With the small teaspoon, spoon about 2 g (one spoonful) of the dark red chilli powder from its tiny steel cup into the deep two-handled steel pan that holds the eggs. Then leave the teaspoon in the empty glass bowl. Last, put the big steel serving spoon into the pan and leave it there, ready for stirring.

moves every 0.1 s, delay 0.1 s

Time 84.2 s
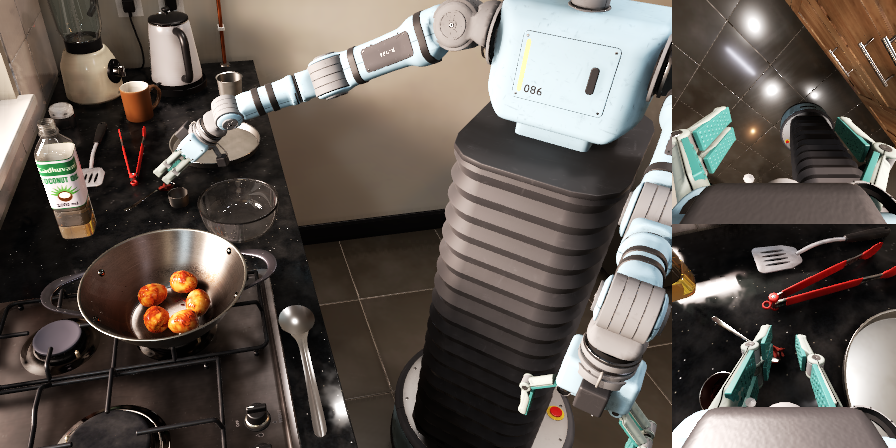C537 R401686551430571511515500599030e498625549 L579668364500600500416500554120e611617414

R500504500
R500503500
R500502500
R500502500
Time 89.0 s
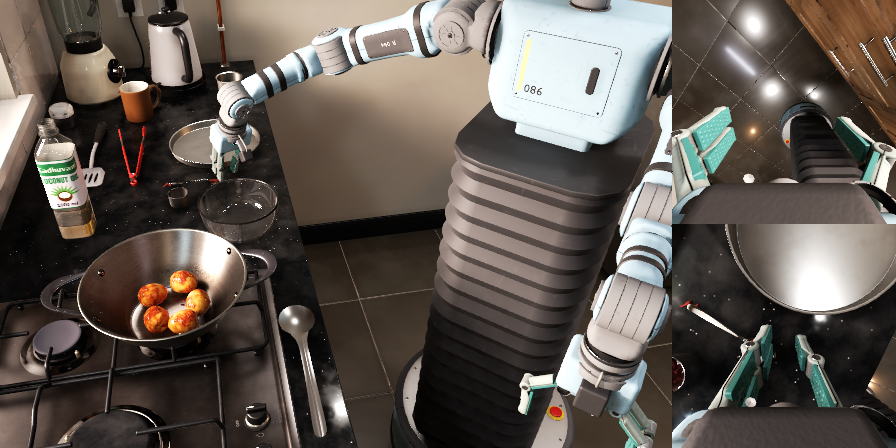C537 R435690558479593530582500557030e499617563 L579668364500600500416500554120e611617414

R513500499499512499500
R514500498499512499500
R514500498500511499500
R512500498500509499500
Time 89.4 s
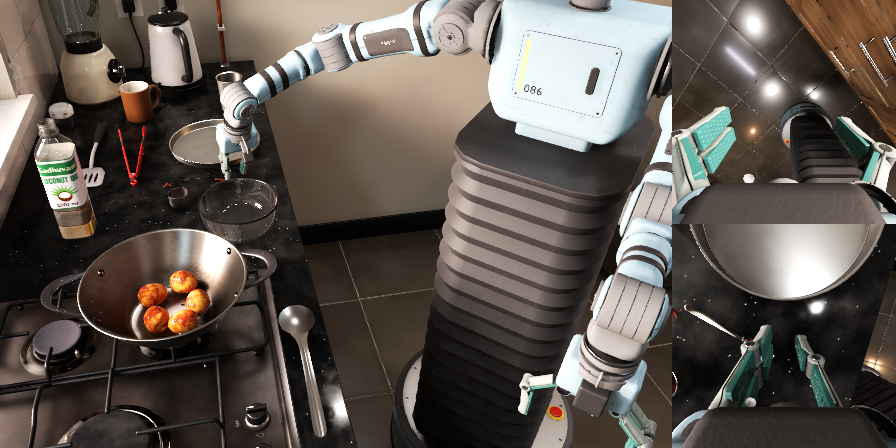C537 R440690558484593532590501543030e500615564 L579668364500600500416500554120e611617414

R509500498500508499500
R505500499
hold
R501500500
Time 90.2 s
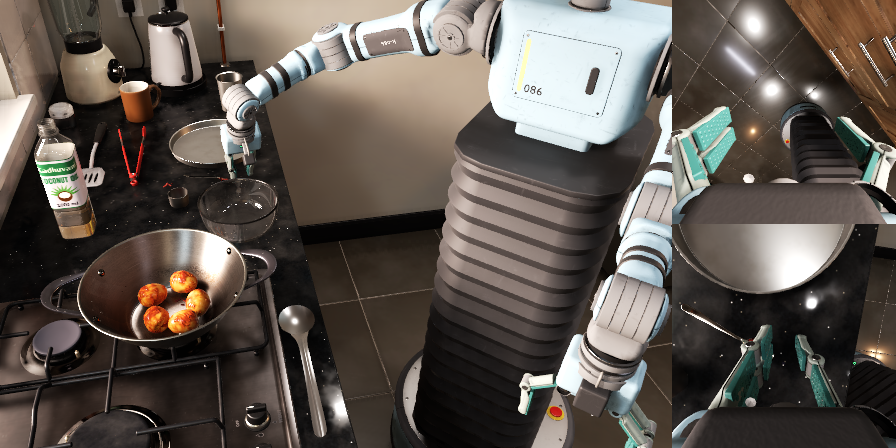C537 R443690557488593534594500535030e500615565 L579668364500600500416500554120e611617414

R507500498500504500500
R514500495500507500500
R519499492500509500500
R522499491500510500500
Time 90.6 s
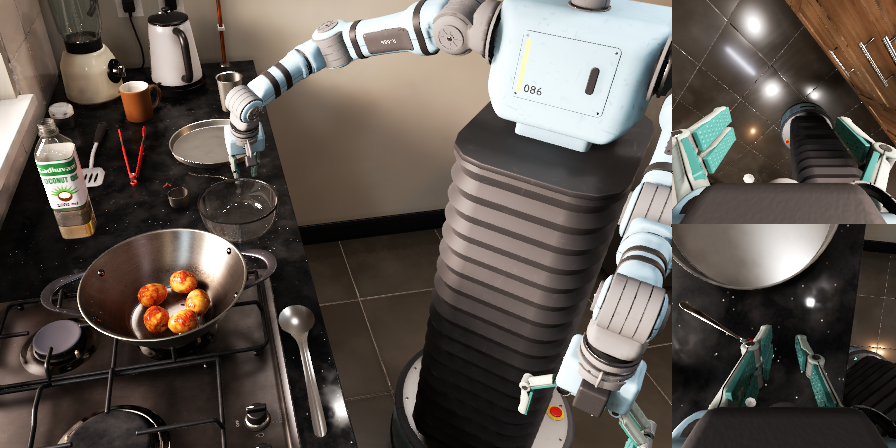C537 R447690556490593534596500529030e500614566 L579668364500600500416500554120e611617414

R523500491500511499500
R522500491500511499500
R520500492499511499500
R517499493499509499500
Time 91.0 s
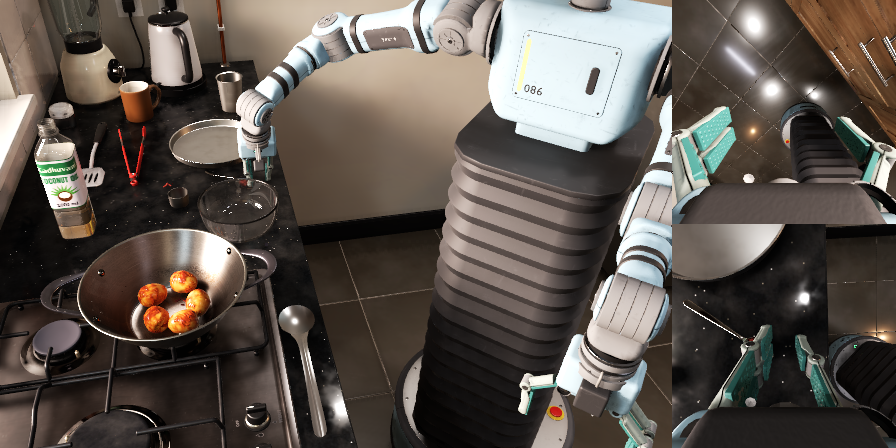C537 R455690552494593536599501514030e500611567 L579668364500600500416500554120e611617414

R512499496500506499500
R508500497500504499500
R506500498500503499500
R504499498500502499500
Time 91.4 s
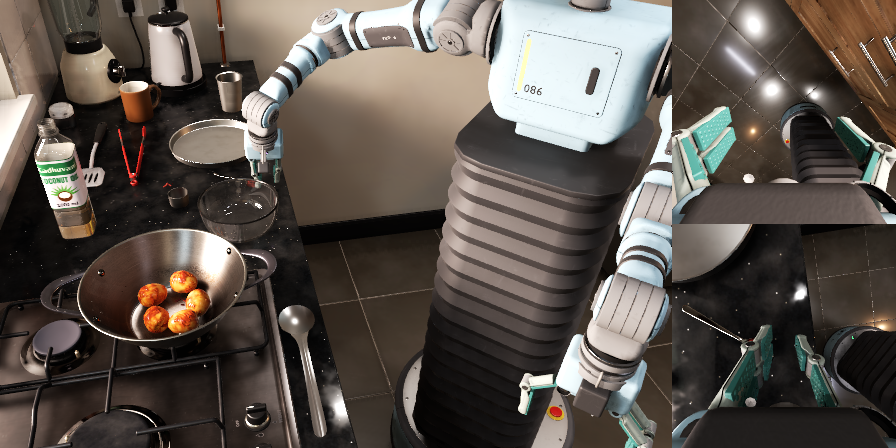C537 R460690550498593536600500506030e499609568 L579668364500600500416500554120e611617414

R503498499500502500500
R503497499
R502494500
R499491500500499499500
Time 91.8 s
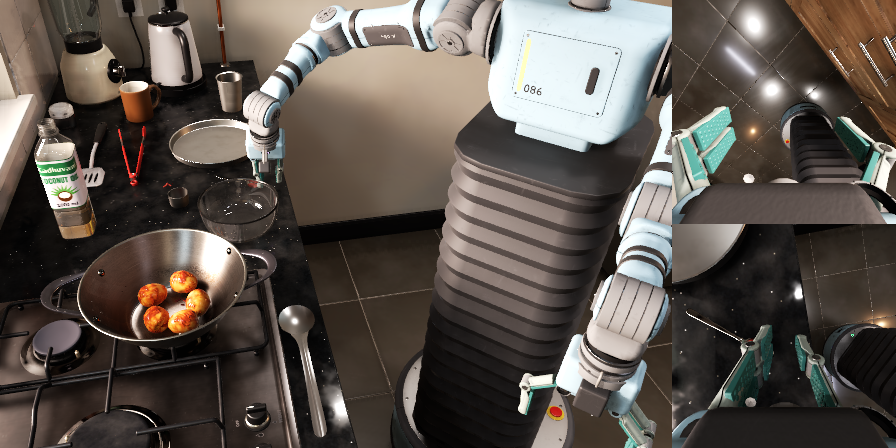C537 R461689550498593536600500504030e499608568 L579668364500600500416500554120e611617414

R493491498499496497500
R488494496498492495500
R485499496496488494500
R483501497495485494500
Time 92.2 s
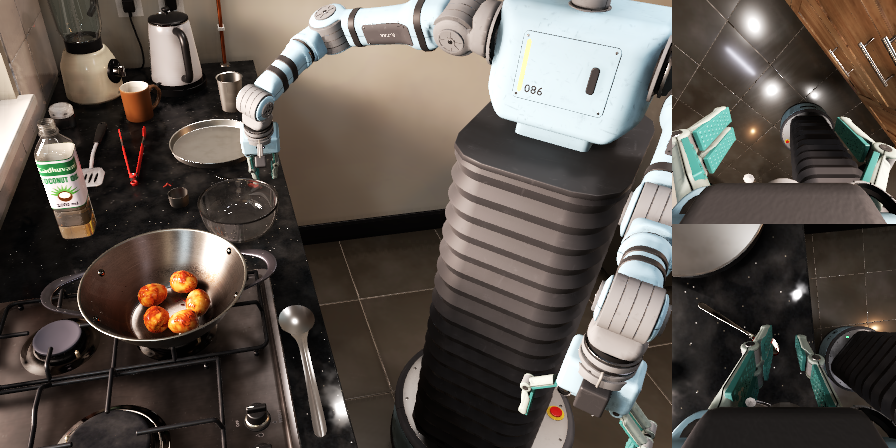C537 R458686548500594534599495512030e498606567 L579668364500600500416500554120e611617414

R483501499494483495500
R485500500493482495500
R486500502493482495500
R487500503493482496500
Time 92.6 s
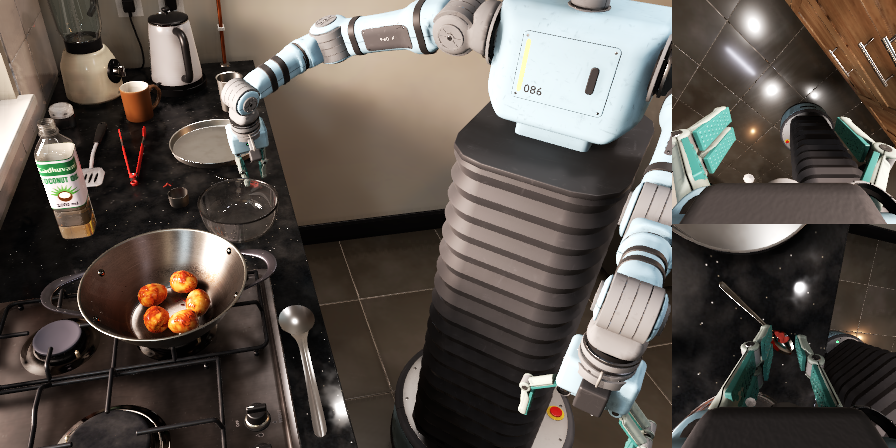C537 R451686548502597525593489535030e498611565 L579668364500600500416500554120e611617414

R489500503492482497500
R490499504492482497500
R491499505492483497500
R491499505491483497500
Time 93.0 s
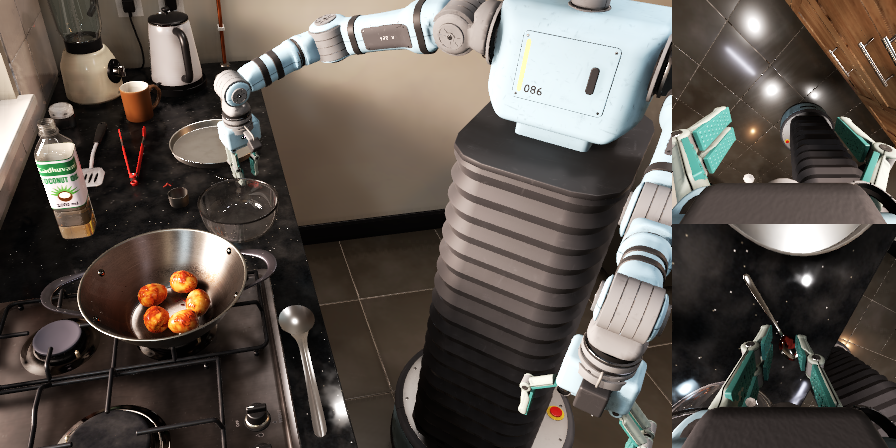C537 R447686550503599515580489559030e498610564 L579668364500600500416500554120e611617414

R493499505491482498500
R495500505491482498500
R497501506492484499500
R498502506493487499500
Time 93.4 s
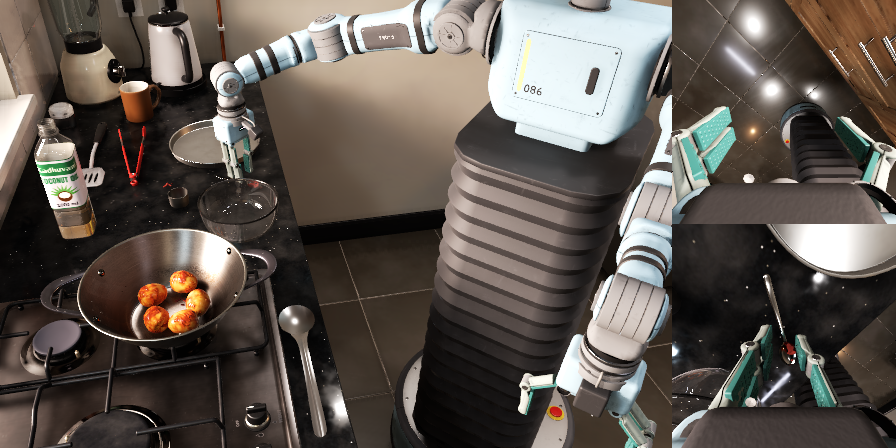C537 R444686552505600502562495578030e497610564 L579668364500600500416500554120e611617414

R499503505495490500500
R500505502497493500500
R501504501
R501501500500499500500
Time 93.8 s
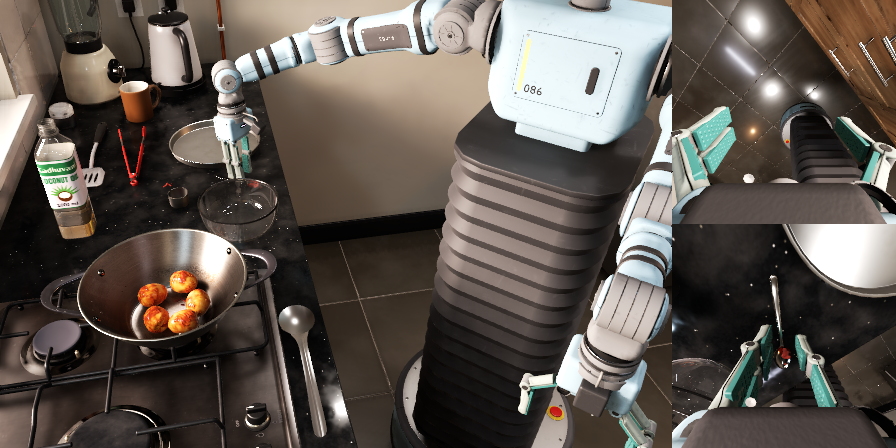C537 R444687553506600496552500586030e497611563 L579667364500600500416500554120e611617414

R500499500
hold
hold
R497502500500497501486
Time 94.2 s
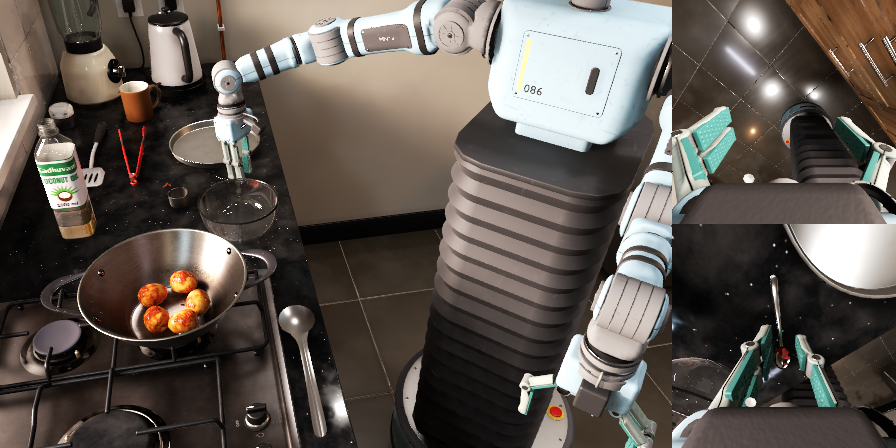C537 R444687554506600496551500586030e497611563 L579668364500600500416500554120e611617414

R494504500501494502500
R493505500502494502500
R495505499501494502500
R496506500501496502500
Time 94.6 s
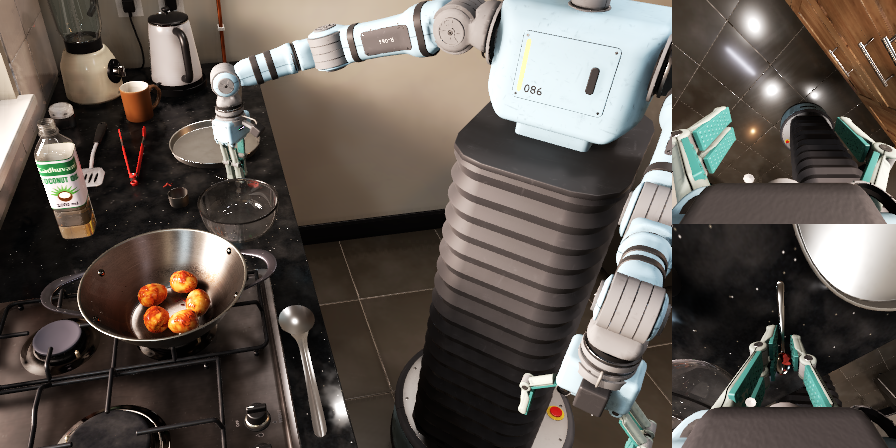C537 R442689553505600498545500589016e497614561 L579667364500600500416500554120e611617414

R498507500
R500507500
R500507500
R500505500
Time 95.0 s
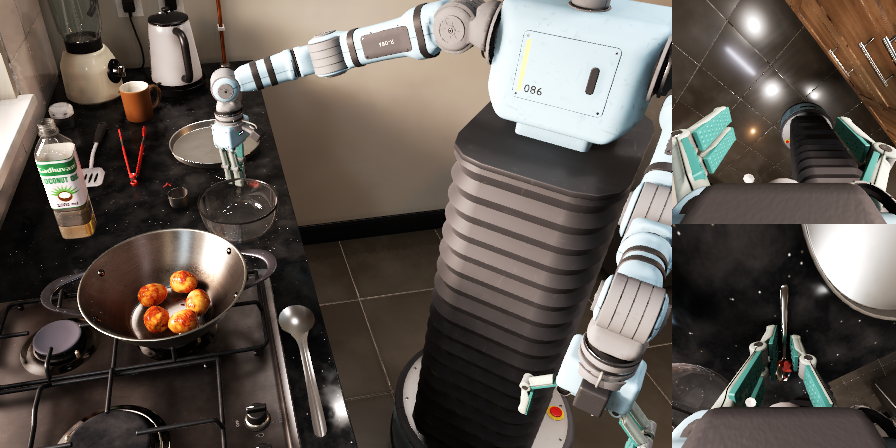C537 R441692553503600498543500590016e497617558 L579668364500600500416500554120e611617414

hold
hold
R500500501495500503495
R501499501490500505500
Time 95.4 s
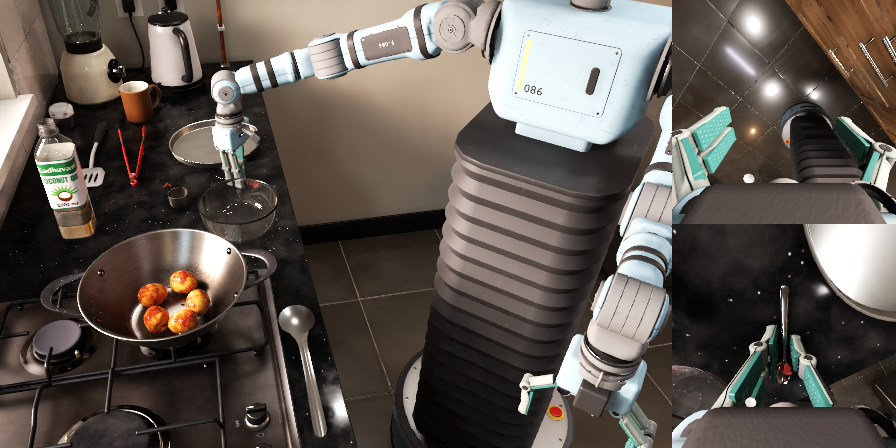C537 R441693553503600498543501590015e497618558 L579668364500600500416500554120e611617414

R501499501
R501499501496500501500
hold
hold
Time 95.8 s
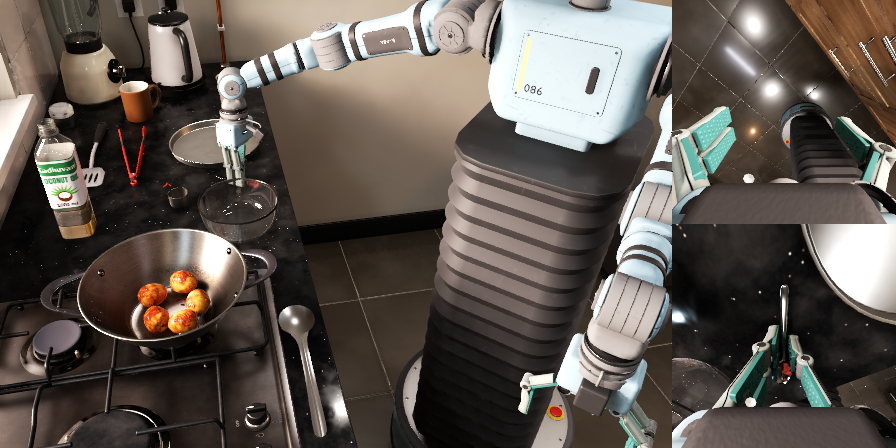C537 R442692554499599489543511590010e499614563 L579667364500600500416500554120e611617414

hold
R500500500500500500489
hold
hold
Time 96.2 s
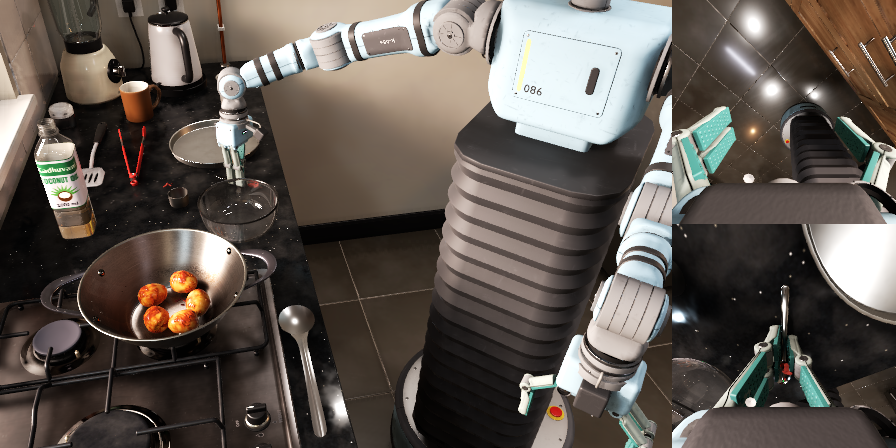C537 R441692553499599489543511590006e499614563 L579668364500600500416500554120e611617414

hold
hold
hold
R500499500
